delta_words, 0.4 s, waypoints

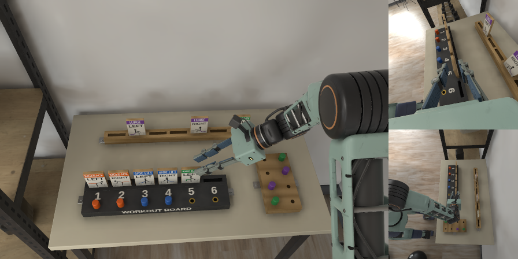R 49 804 482, -76 65 -4, -6 -1 100, 32. Base. Camera 1757, 3 80 60, 100 -3 0

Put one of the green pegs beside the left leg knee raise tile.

R right 151 down 16 near 45 tipnear 1 cw 14 tipright 3 B500500500
